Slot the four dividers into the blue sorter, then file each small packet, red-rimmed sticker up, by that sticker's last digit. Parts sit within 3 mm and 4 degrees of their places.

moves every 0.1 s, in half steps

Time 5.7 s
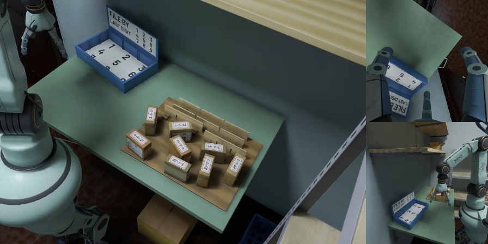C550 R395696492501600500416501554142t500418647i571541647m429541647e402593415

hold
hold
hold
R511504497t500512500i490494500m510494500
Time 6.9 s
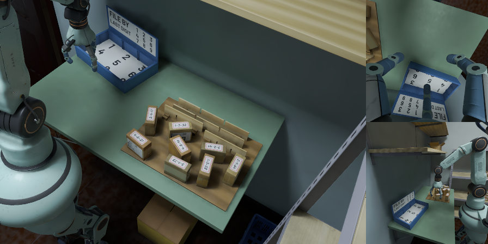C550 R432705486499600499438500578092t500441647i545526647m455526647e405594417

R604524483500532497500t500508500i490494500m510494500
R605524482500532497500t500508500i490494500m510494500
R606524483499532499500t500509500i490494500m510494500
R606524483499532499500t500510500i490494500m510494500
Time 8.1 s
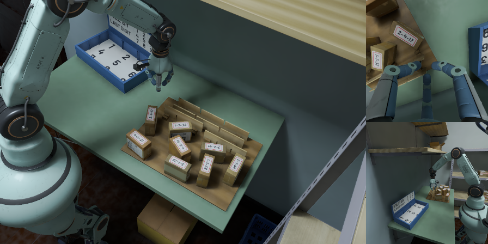C550 R500721473499600498506502600024t500477646i516509646m484509646e438608435

R605526482499532499500t500503499i496498498m504498498
R608526482500532497500t500510497i491495495m509495495
R606526483500532497500t500499503i507504504m493504504
R604524483500532497500t500500501i500500501m500500501
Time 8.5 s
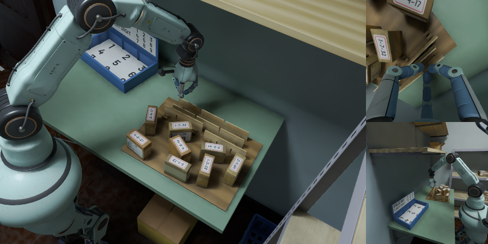C550 R523727469499600498530502595012t500483645i511506644m489506644e454619437

R604526483499532499500t500497502i508504504m492505504
R601526483499530499500i505503502m495503502
R596528485500528497500
R581526489500520497500
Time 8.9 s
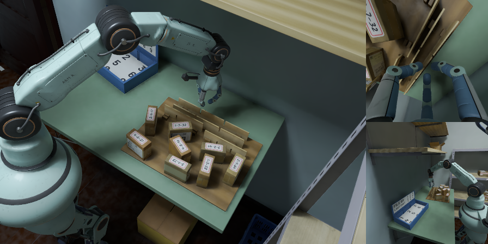C550 R545733465498600498550503586021t500481646i516509646m484509646e469635437

R564524491500510497500
R541520494
R524516496501502499500
R510508499
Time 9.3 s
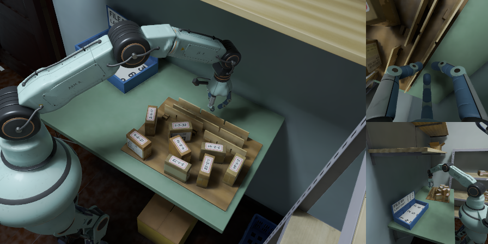C550 R553737464499600498553502585022t500481646i516509647m484510647e475646436

hold
hold
hold
hold
R500508497
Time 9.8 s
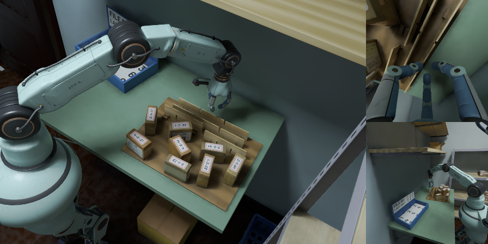C550 R553737464499600498553502585022t500481646i516509647m484510647e476646436

R499518496
R499532496497500500500
R500544497
R501546499
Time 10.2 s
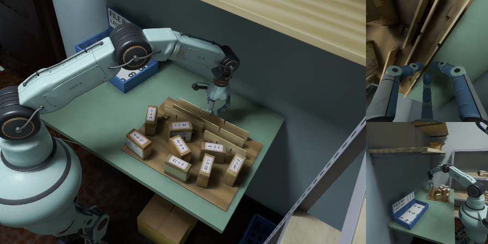C550 R553743463499600497553503585022t500481646i516509647m484510647e477649437

R501540499
R499528499
R500518500
hold
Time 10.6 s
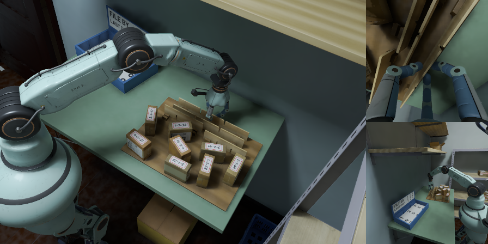C550 R553750463499600497553503585022t500481646i516509647m484510647e478652437

hold
hold
hold
Rt500504500i496497500m504497500
hold
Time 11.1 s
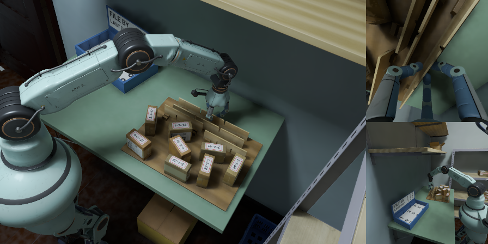C550 R553750463499600497553503585019t500483646i515508647m485509647e478652437

Rt500504500i495497500m505497500
Rt500504501i495498500m505498500
Rt500504501i495498500m505498500
Rt500505500i495497500m505497500
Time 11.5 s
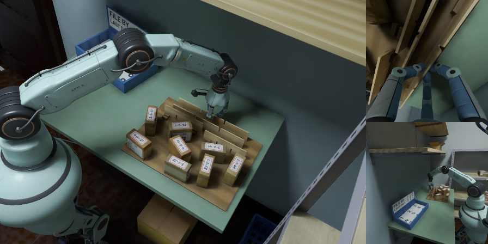C550 R553750463499600497553503585008t500488647i510506647m490506647e478652437

Rt500506500i495497500m505497500
Rt500501499i499499499m505496499
Rt500505497i495496496m505496496
Rt500511493i488492491m512492491
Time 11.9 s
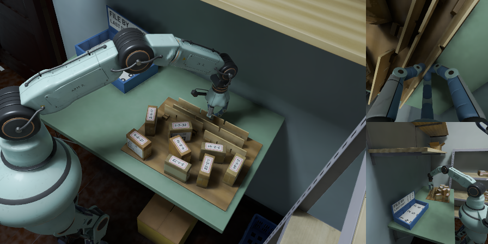C550 R553750463499600497553503585004t500488647i508505647m493505647e478652437

Rt500517490i482488487m517489486
Rt500517490i481488486m519488486
R500496500
R500486500i482489487m518489487
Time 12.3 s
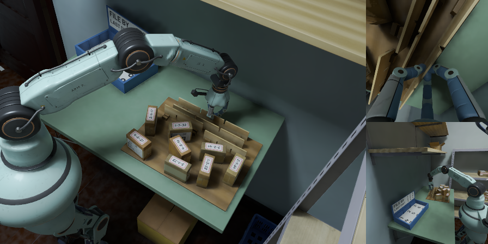C550 R553750463499600497553503585000t500490646i506504645m495504646e478652437

R499470501
R499450501
R484440515t500516491
R457440536500502500500
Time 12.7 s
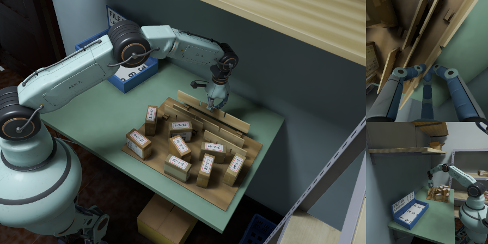C550 R550739465499600497553503585000t500490646i506504645m495504646e475646437

R435454554499504501500
R425466564499504501500
R424480568500504500500
R420486569501504501500
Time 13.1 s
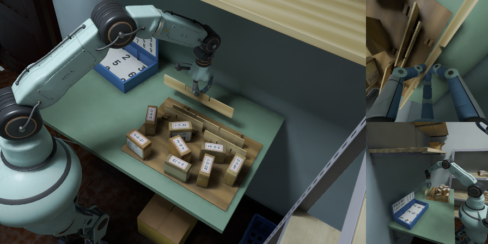C550 R534732480500600497556503583000t500490646i506504645m495504646e465635443

R418488571500504503500
R418492571499506501500
R418494571500506500500
R418494571501504501500
